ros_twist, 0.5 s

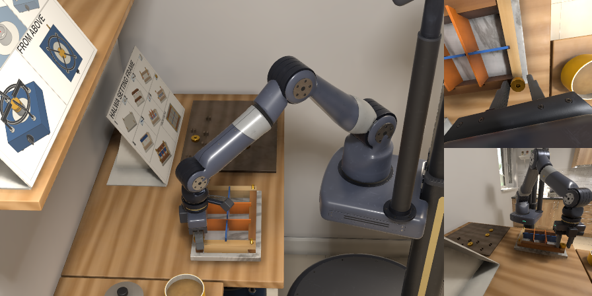R 431 427 913, -1 -1 -100, -41 91 0, 39. Base. Camera -83 1519 2138, 29 -74 -61, -94 -34 -4

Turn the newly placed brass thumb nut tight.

twist: {linear: {x: 0.000, y: 0.000, z: 0.000}, angular: {x: 0.00, y: 0.00, z: 0.04}}
gripper: {position: 0.000}
cmd_vel: {linear: {x: 0.000, y: 0.000}, angular: {z: 0.000}}
